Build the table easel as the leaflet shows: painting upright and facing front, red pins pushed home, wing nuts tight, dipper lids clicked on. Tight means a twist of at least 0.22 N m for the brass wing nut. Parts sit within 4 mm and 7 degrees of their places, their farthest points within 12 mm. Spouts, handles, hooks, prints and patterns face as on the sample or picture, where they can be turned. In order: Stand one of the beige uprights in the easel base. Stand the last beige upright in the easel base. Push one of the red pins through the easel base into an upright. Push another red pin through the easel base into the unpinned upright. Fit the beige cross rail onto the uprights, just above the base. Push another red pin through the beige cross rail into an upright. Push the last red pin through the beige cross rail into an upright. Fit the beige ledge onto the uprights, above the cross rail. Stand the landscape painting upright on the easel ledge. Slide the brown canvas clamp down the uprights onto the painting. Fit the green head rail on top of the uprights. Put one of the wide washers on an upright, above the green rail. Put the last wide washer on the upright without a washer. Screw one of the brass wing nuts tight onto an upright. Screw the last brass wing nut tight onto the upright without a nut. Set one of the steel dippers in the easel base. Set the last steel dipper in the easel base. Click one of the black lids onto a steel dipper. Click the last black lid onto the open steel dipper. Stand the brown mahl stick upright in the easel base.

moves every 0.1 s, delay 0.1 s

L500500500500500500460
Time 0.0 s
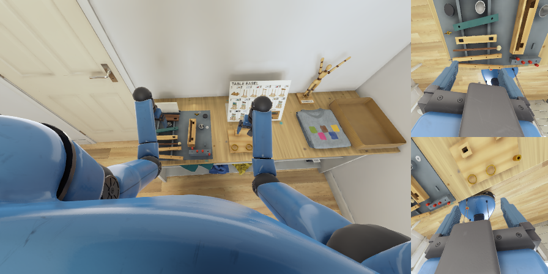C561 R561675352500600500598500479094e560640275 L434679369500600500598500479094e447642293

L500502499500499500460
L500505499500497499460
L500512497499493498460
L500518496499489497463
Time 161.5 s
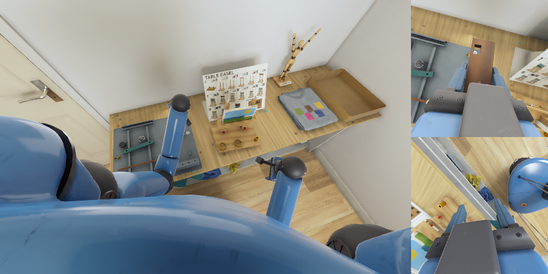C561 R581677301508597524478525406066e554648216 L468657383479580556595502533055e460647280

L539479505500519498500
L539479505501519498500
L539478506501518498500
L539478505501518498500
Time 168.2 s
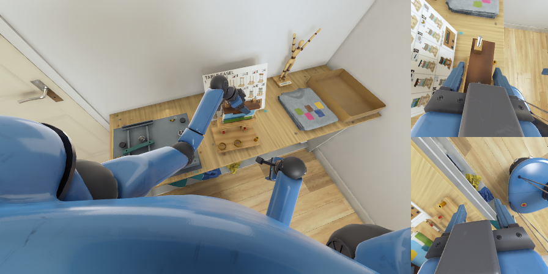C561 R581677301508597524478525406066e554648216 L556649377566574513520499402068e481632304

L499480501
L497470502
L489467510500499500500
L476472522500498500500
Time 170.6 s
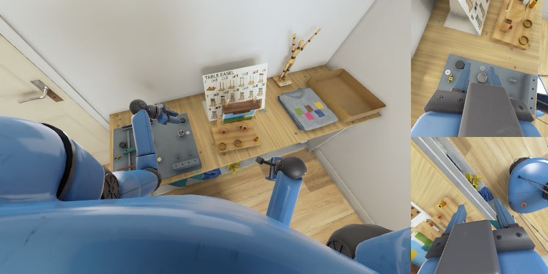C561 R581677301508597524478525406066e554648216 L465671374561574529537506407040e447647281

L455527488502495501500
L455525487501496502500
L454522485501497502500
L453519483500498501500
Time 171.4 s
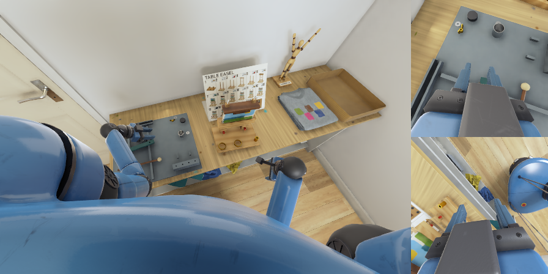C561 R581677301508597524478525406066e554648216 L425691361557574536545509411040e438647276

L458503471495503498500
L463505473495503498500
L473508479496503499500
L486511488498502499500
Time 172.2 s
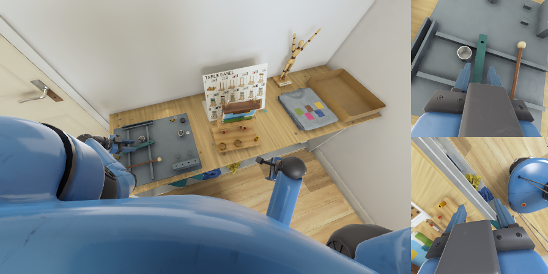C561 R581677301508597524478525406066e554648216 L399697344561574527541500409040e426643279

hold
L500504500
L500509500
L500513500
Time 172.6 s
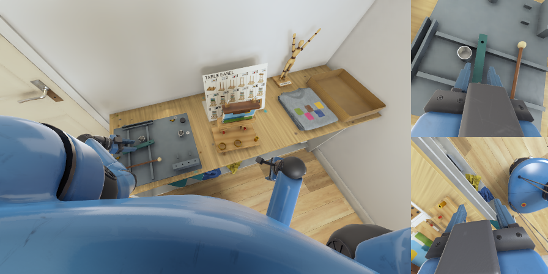C561 R581677301508597524478525406066e554648216 L399698344561574527541500409040e426643279

L500516500
L501514500
L500510500
L500506500
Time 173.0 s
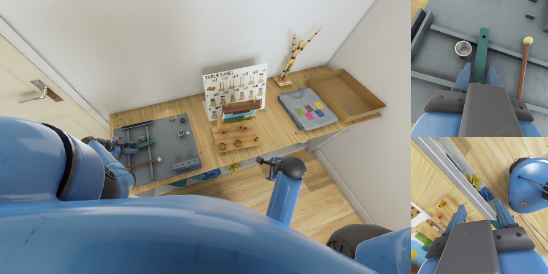C561 R581677301508597524478525406066e554648216 L400704344561574527540500409040e425642280

L500503500
hold
hold
L500499500500500501460
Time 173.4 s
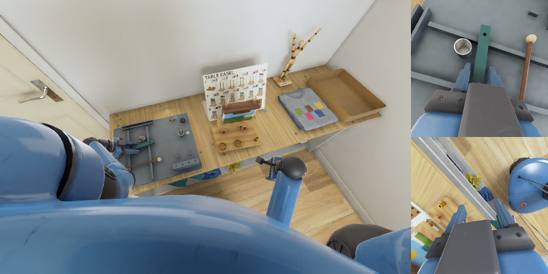C561 R581677301508597524478525406066e554648216 L400706344561574527541500409040e424642280

hold
L500500500
hold
hold
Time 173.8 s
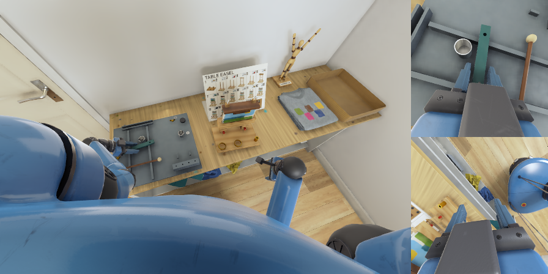C561 R581677301508597524478525406066e554648216 L399706344561575527541500409034e425642280

hold
L500499500
L500493500
L501486500
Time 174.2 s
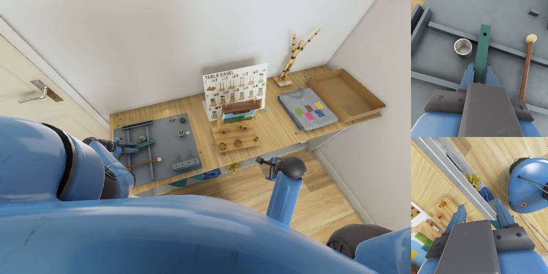C561 R581677301508597524478525406066e554648216 L399705344561575527541500409027e425642280

L506477503501499500500
L513471508
L526474516502499501500
L540482522503498502500
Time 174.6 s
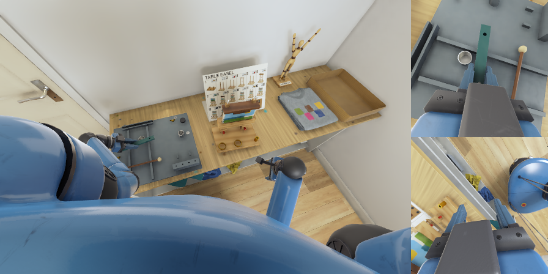C561 R581677301508597524478525406066e554648216 L402697346560575528541501409027e428644278

L548487524504499501500
L549487522504499500500
L549485520503500500500
L549481518502501499500
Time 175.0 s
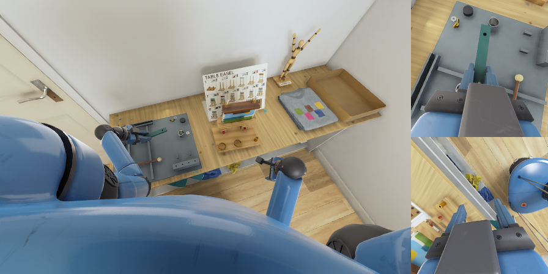C561 R581677301508597524478525406066e553648216 L421690355557575533543506410027e439647274

L548478515501502499500
L547476513500502499500
L546473513499503499500
L545471512499504499500
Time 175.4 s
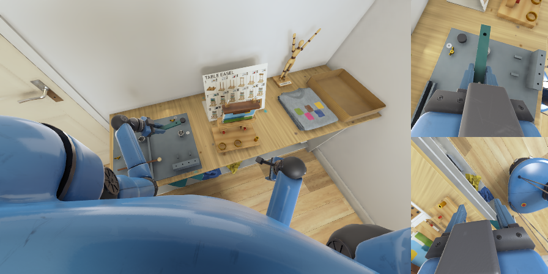C561 R581677301508597524478525406066e554648216 L445679363559574532541507409027e445648273

L544470511498504499500
L543469511498504499500
L542467511498504499500
L542466513498504499500
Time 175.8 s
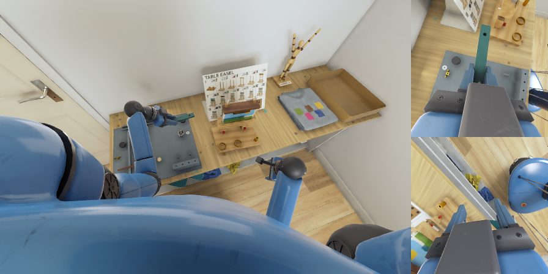C561 R581677301508597524478525406066e554648216 L465666368561575526535504406027e448647278

L541467514499503500500
L541467515499503500500
L541466515499503499500
L541466515
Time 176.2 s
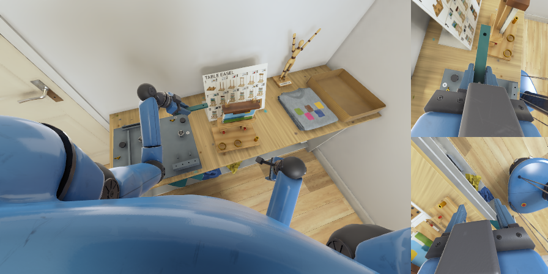C561 R581677301508597524478525406066e554648216 L483651374562576522531502405027e451644289

L542468514501502498500
L543469513501502498500
L544470512500502498500
L546472510
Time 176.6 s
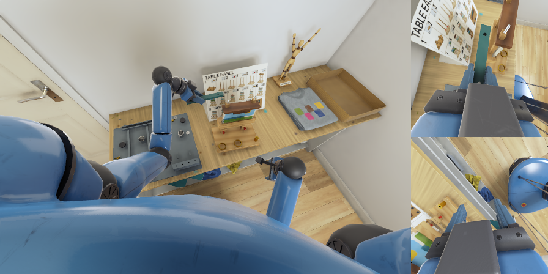C561 R581677301508597524478525406066e554648216 L502637381564574520528502404027e457638301

L549476506500502499500
L551481502500502499500
L552488498500503499500
L552495494499503500500
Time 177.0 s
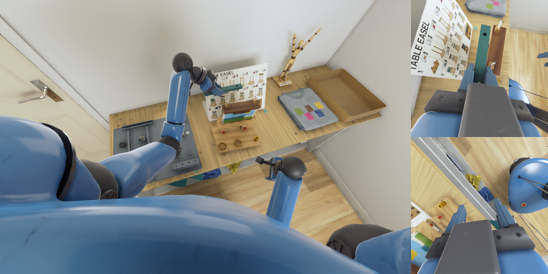C561 R581677301508597524478525406066e554648216 L524628383565574517525501403027e467632310

L548503491499502500500
L541510490500502500500
L525514492500502501500
L511513495
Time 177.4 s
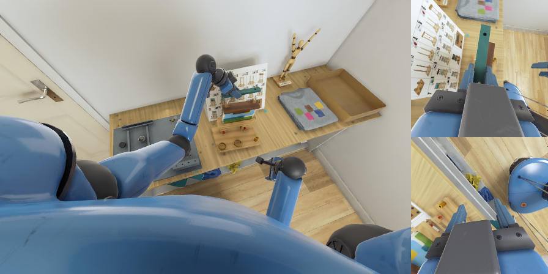C561 R581677301508597524478525406066e553648216 L544630379565574514521500402027e477629310

L503507498
hold
hold
hold
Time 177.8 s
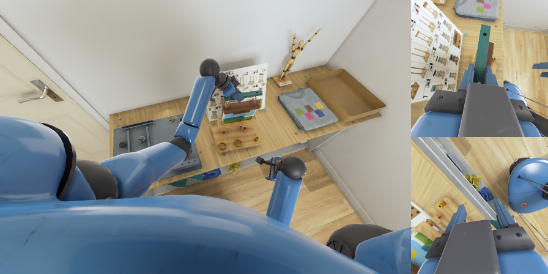C561 R581677301508597524478525406066e554648216 L546633379565575514521500402027e478630308

L500502498500501500500
L499504497
L499506498
L499507499
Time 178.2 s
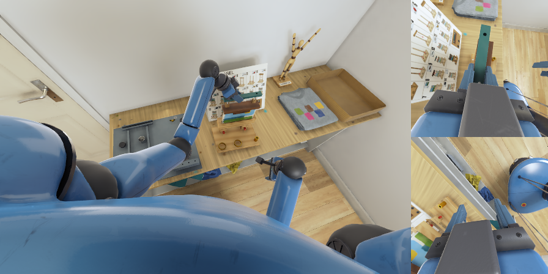C561 R581677301508597524478525406066e553648216 L545634378565575513520500402027e478631308

L500508500
L500508500
L500508500
L500508500
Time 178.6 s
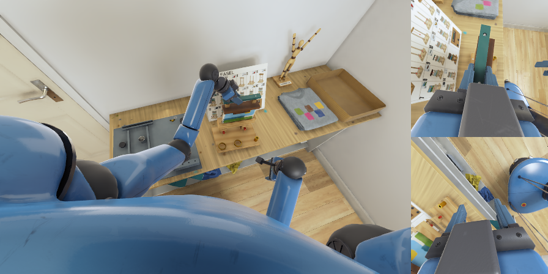C561 R581677301508597524478525406066e554648216 L545638378565575513520500402027e477632306

L500508500
L500507500
hold
hold
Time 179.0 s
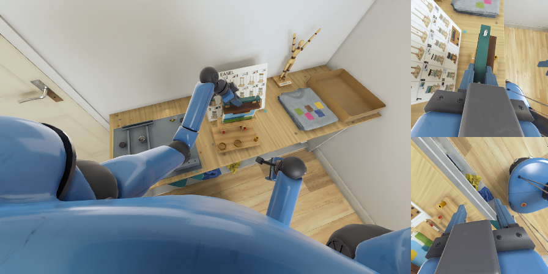C561 R581677301508597524478525406066e554648216 L545641378565574513520500402027e477633305

L500501499499500500513
hold
hold
hold
L500500500
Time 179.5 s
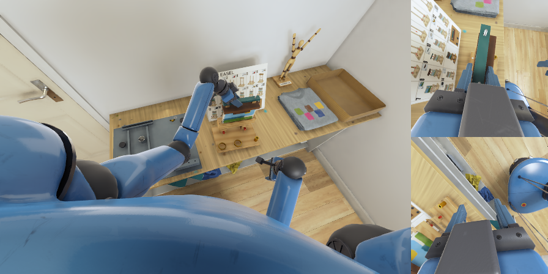C561 R581677301508597524478525406066e554648216 L545641378565575513520499402040e477633305

hold
L500498500
L500493500
L500485500
L499474502
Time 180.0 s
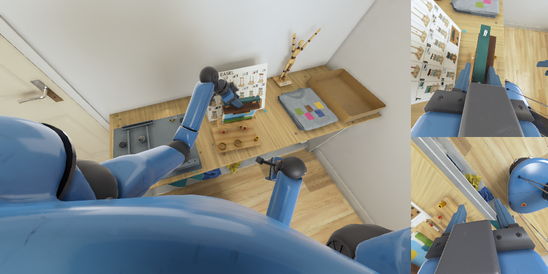C561 R581677301508597524478525406066e554648216 L545641378565575513520499402040e477632306

L495466506501499501500
L482475518501495502500
L469490529501492503496
L461509531500491505500
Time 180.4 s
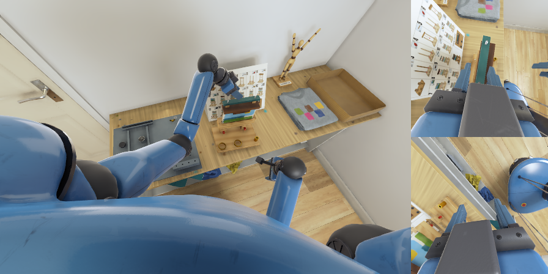C561 R581677301508597524478525406066e553648216 L542629382564575516523501403040e477628311

L458524525499491506500
L461536513497492507500
L465542501496493508500
L468545492496494508500
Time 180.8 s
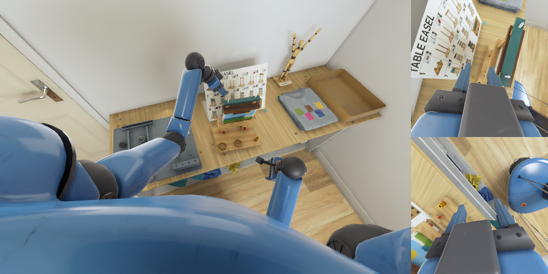C561 R581677301508597524478525406066e554648216 L527635392556580522534501406040e472629312

L471546487496495508500
L471546486495495507500
L470545487495495507500
L468544488496495507500
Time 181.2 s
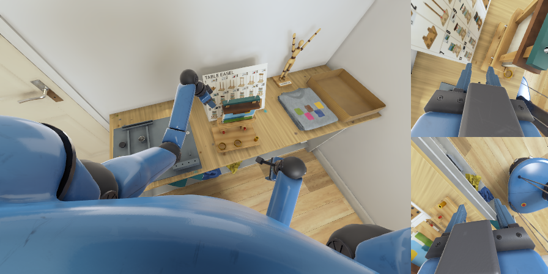C561 R581677301508597524478525406066e553648216 L511658388543588520543499410036e466636304

L466543488496495508500
L464541488496494508500
L463540488496494507500
L462540486496494508500
